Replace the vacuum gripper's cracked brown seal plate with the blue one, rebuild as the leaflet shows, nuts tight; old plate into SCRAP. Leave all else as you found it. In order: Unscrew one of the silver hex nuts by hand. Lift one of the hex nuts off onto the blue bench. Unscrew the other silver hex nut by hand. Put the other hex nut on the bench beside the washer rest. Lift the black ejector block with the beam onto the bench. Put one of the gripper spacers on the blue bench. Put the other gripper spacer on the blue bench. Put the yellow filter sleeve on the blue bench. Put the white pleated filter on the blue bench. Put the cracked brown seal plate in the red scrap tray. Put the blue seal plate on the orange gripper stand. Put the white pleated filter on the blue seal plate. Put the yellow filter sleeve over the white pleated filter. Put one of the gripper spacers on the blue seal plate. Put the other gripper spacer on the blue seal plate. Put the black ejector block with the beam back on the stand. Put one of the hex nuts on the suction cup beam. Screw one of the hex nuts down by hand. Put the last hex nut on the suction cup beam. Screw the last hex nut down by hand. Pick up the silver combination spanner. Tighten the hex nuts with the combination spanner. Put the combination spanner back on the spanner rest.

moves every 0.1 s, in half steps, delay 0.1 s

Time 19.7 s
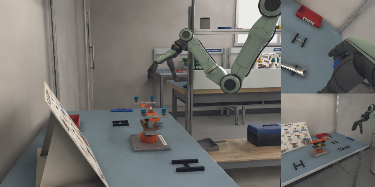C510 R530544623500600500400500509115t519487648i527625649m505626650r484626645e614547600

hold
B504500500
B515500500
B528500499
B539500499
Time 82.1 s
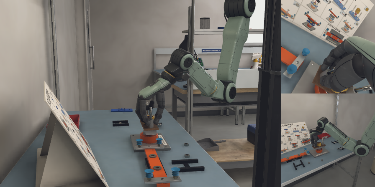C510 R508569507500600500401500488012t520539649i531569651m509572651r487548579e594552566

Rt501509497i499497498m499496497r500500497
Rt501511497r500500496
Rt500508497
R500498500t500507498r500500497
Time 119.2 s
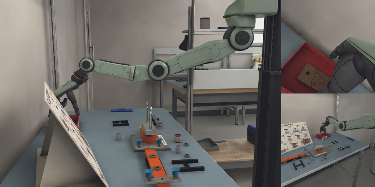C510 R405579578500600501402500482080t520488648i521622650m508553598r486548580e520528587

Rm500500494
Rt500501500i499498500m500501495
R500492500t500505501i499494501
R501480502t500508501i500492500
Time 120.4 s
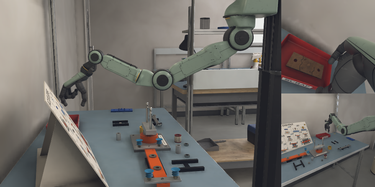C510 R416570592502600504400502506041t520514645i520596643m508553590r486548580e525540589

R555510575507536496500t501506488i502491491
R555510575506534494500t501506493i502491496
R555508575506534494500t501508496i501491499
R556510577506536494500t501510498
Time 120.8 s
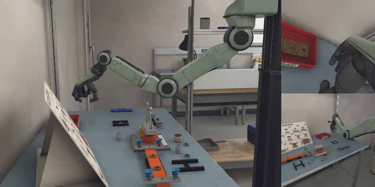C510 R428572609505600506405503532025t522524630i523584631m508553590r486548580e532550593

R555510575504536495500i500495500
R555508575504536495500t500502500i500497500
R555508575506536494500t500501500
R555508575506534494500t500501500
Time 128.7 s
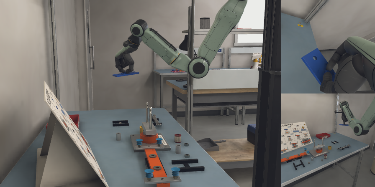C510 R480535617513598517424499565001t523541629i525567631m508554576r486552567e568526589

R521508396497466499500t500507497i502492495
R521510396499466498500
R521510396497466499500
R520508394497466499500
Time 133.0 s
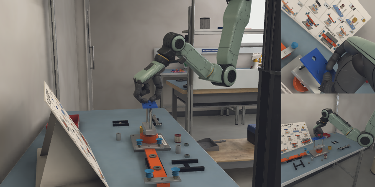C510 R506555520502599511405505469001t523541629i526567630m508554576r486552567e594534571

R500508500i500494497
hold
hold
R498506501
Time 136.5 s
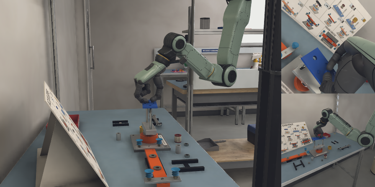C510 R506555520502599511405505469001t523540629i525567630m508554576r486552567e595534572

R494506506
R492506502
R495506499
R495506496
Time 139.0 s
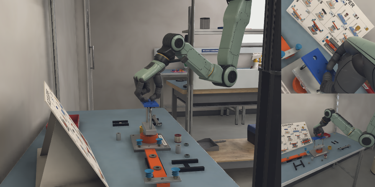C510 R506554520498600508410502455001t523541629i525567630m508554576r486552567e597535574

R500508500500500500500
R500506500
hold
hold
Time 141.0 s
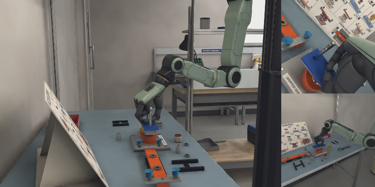C510 R506576520498600508411502455001t522541629i524569632m508554576r486552567e602536578

Rt500495500i499506499m500499506r500498506
Rt500492500i499508499m500500507r500497508
Rt500495500m500500507r500497508
Rt500498500m500500507r500499506
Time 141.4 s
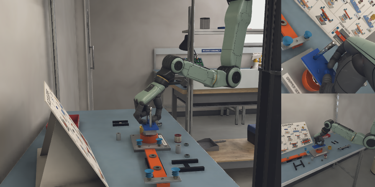C510 R506576520498600508411502455010t522535629i523576631m508553582r486549574e602536578

R500498500t500501500m500499506r500500504
R500490500r500500503
R499478498m500500502
R492470493
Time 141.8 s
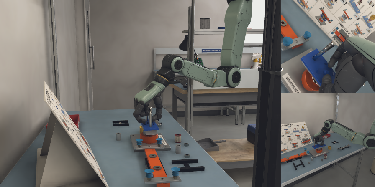C510 R506575520499600508411502455011t522535629i523578631m508552589r486548579e602536578

R486468487
R483476487
R483486487
R491496492
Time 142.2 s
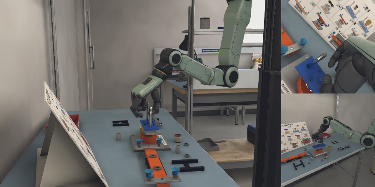C510 R503569517498600508411502455011t522535629i523578631m508553589r486548579e598535575

hold
hold
hold
Rt501497505i500504505m499500505
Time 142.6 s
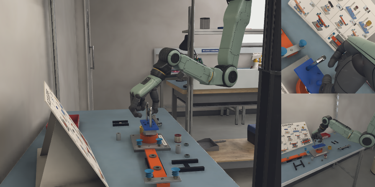C510 R502568517499600508411502455011t522535629i523578631m508553589r486548579e597535574

Rt500484516i497519517m498506527
Rt501466520i500536519m498533552
Rt501461513i507536511m501563551
Rt499469503i505520502m502560531
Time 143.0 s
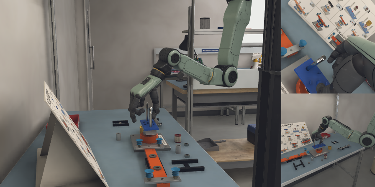C510 R502569517499600508411502455059t523511648i523609650m507568632r486548579e597535574

Rt497484499i506510499m501540509
Ri503505499m501518501
Rt498498499
R500498500t499502500i501499500m500498499
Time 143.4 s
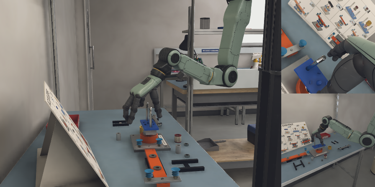C510 R502569517499600508411502455115t520488648i530624650m508623651r486548579e597535574

R500488500t499505501i500494500m500492499
R500476500t500508501i500491500m500489499
R503460501t500510501i500490500m500490500
R508444502500502500500t500511500i500490500m500490500
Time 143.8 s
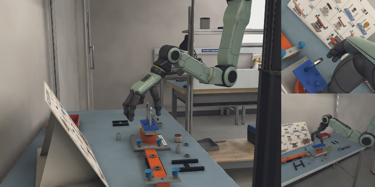C510 R502565517498600508411502455102t520494649i530616650m508615649r486548580e596535574

R524436505500506500500t500511500i500490500m500489500
R543440507497512499500t500511500i500490500m500489500
R567458512495520499500t500511500i501490500m500489500
R588478516495524499500t500511500i500489500m500489500
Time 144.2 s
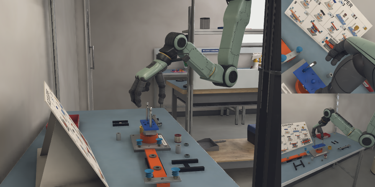C510 R509552518498600506408501461075t520508649i530603650m508601650r486548580e597535573

R598496518495526499500t500510500i500489500m500489500
R598514518495528499500t500510500i500489500m500490500
R582538515496524498500t500509500i500495500m500496500
R563562513496518498500t500503500i500495500m500497500
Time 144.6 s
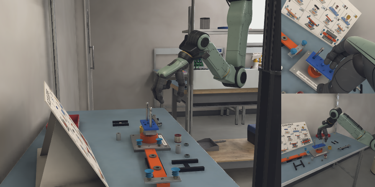C510 R529552521499600501402499480049t520521649i531589650m508588650r486548580e611537582

R539584508499510498500t500503500i500497500m500498500
R521596504499504498500t500500499i500499500m500499500
R508590502499502498500t500505499i500498500m500498500r500500499
R503574501t500502500i500499500m500499500r500500501
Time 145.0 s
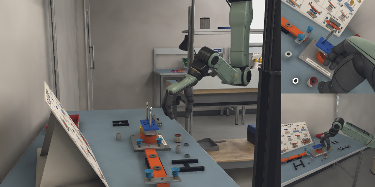C510 R537571523500600500401500487043t520524648i531587650m508586650r486548580e621537592

R500552500t500503500i500498500r501500500
R500530500t500499500i501500500m500501500r500500501
R500512500t499500500i500501500
R500504500i500501500
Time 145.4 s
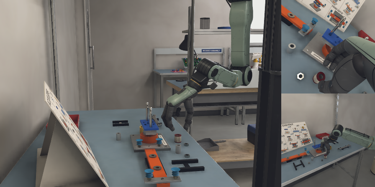C510 R537580523500600500401500487040t520527648i531585650m508586650r487548580e623536594

hold
hold
R500508500
R500520500t500501500i500498500m500499500
R500532500t500504500i500495500m500496500
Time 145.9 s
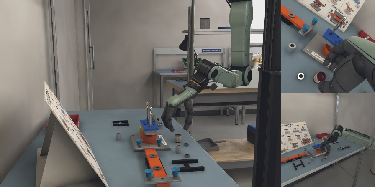C510 R537581523500600500401500487040t519527648i531586650m508586650r486548580e623536595

R500538500
R500534500t500504500i500495500m500496500
R500522500t500503500i500495500m500496500
R500510500t500503500i500495500m500496500
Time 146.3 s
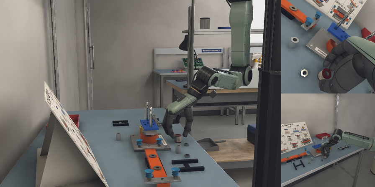C510 R537589523500600500401500487032t519530648i531581650m508582650r486548580e623536595

Rt500503500i500495500m500496500
Rt500504500i500495500m500496500
Ri500495500m500496500
Rt500504500i500495500m500496500
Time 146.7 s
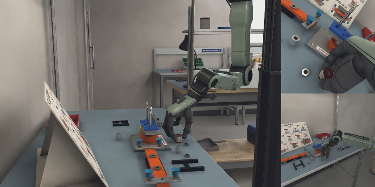C510 R537590523500600500401500487023t519534648i531574650m508577650r486548580e623536595

Rt500501500i500499500m500499500
Rt501505499i499498499m500499499r500500498
R500494500t501509497i499497498m500497498r500500496
R500484500t501510497i499496498m500496498
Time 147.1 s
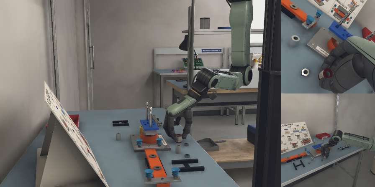C510 R537590523500600500401500487020t519535649i531572650m508576650r486548580e623536595

R500468500r500500496
R498452501t501509498i499494499m500495499r500500497
R496434500r500500497
R490420499500496500500r500501497
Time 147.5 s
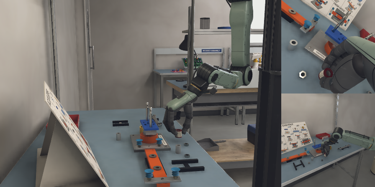C510 R537583523500600500401500487019t520536648i531572650m508576649r486548575e623536595

R472414495500486500500
R452420493502476499500i499495498r500501497
R439436491502470499500
R432454490500466500500r500501497
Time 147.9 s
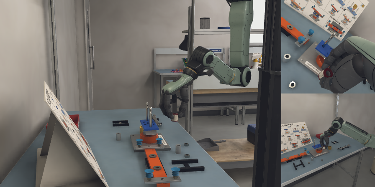C510 R531565522500600500403500477018t520536648i531572650m508575650r486549571e618537589

R429466492500466500500
R430474494500466500500
R437490495498468501500r500502499
R446506494498472501500
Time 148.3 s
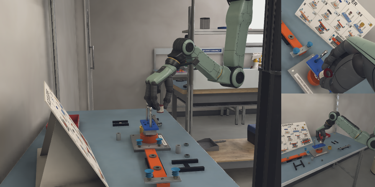C510 R516557520500600500412501453018t520536648i530572650m508575650r486550568e606536580

R465524495500482500500
R482538497500492500500
R493536500499496503500
R500524500
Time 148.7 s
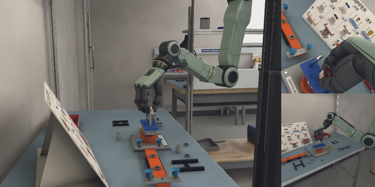C510 R507562519501600500420501440018t520536648i530572650m508575650r486552568e599536578

R501512502
hold
R500502500
hold
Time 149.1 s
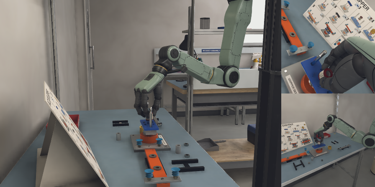C510 R507565519500600500420500439018t520536648i530572650m508575650r486552568e601536578

hold
hold
R500502500
R499504498501500497500
R499508498
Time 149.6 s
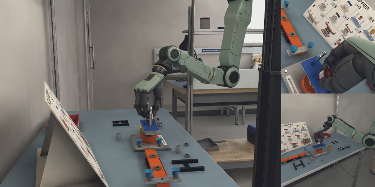C510 R507566519500600500420500440018t520536648i530572650m508575650r486552568e601536578

R499512498t500507498i500497499m500497498
R500514500t500502500i500499500m500499500
R500512500t500499500i500501500m500501500
R500508500
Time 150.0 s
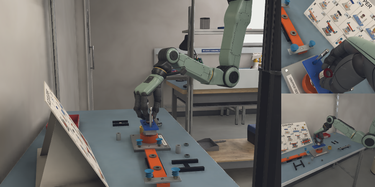C510 R507568518501600500420501440019t519535648i531572650m508575650r486552568e601536578

Rt500499500i500501500m500501500
Ri500501500m500501500
Rt500497500i500503500m500503500
Rt500494500i500509500m500507500r500498503
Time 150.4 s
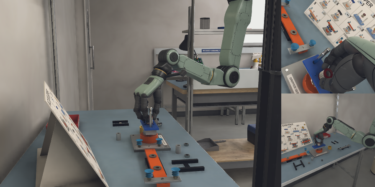C510 R507569518501600500420501440022t519534649i531573650m508577650r486552568e601536578

Rt500492500i500511500m500508500r500497507
Rt500495500r500497508
Rt500498500r500499507
R500498500t500501500r500499505
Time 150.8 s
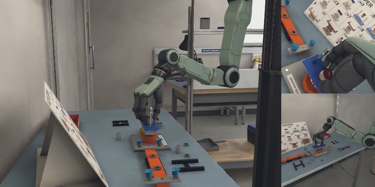C510 R507569518501600500420501440039t519527649i531584650m509585650r486549574e601536578

R501490502t500497500i500504500m500503500
R501478502t500494500i500507500m500507500r500500502
R499460503500502500500t500492500i500508500m500508500
R498450508500504500500
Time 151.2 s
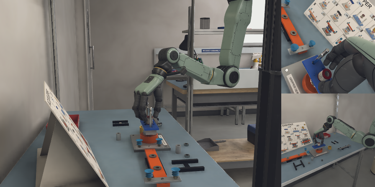C510 R507567519501600500420501440045t519524648i531589650m509588650r486548579e600536578

R495460524500510500500
R495478540500518500500
R494504559500526500500
R493524576500532500500
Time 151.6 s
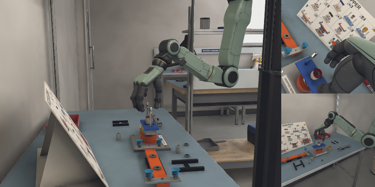C510 R506559524501600500416500446056t519519648i531594650m509594650r486549580e600536578

R492538583500534500500
R492542583503536501500
R493544580503536501500
R492548574501532502500
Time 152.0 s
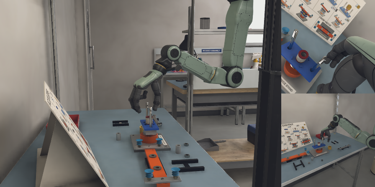C510 R505566541501600499405500469056t519519648i531594650m509594650r486549580e608537583

R494552554501522502500
R497554532503514501500
R498544513
R499528503
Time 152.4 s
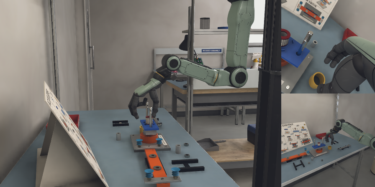C510 R503577553500600500401500487056t519519648i531594650m509594650r486549580e613537585

R500514500
hold
hold
hold
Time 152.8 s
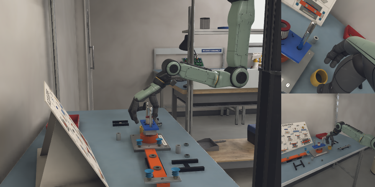C510 R503581554500600500401500488056t519519648i531594650m509594650r486549580e614537585

R499508498
R499520498t501503500i500498500m500498500
R499532498t501507500i500495500m500495500
R502540499i500495500m500495500
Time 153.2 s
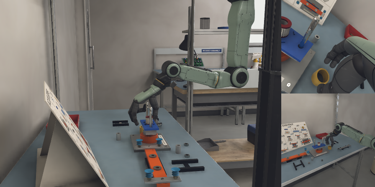C510 R503583553500600500401500488054t519520648i531593650m509593650r486549580e614537585

R500534500t500504500i500495500m500494500
R500522500t500503500i500495500m500494500
R500510500t499503500i500495500m500494500
Rt500503500i500495500m500494500
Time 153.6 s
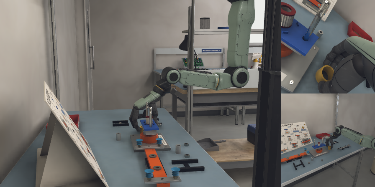C510 R503590553500600500401500488041t520526649i531586650m509585650r486549580e615537586

Rt500499500i500495500m500500499
Ri500495500m500501499
Rt500502500i500499500m500498500
Rt500507499i500499499m500495499r500500499
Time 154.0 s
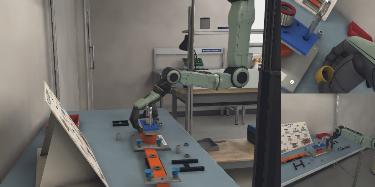C510 R503590553500600500401500488039t519524649i531581650m509585650r486549580e615537586

Rt500508499r500500496
R500492500
R500482500i499498500r500500496
R500468500t501508499i499497500m499496499r500500497
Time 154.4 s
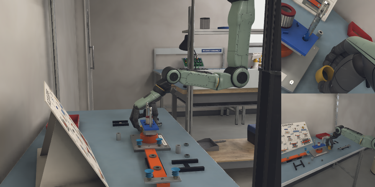C510 R503589553500600500401500488037t520526649i531582650m509583650r486549576e615537586

R500454500r500500497
R500434500r500501497
R500416500r500501497
R500404500t500509499i500496499m500495499r500501497
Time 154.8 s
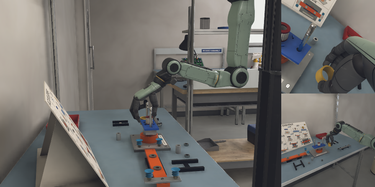C510 R503577553500600500401500488037t520526649i530582650m508583650r486549572e614537585

R499400498t500510498i500495499r500501497
R499402491499496498500m500494499
R501406478499490498500t500510498m500494498r500501498
R504424459501482497500
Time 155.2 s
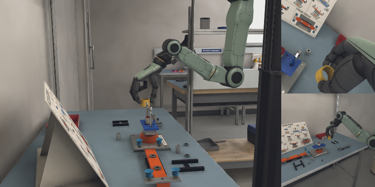C510 R503555552499600500401499486036t520527649i531582650m508583650r486551569e608537584

R506446439502474499500
R507468424500468500500
R509484419499464498500
R509498419499464498500
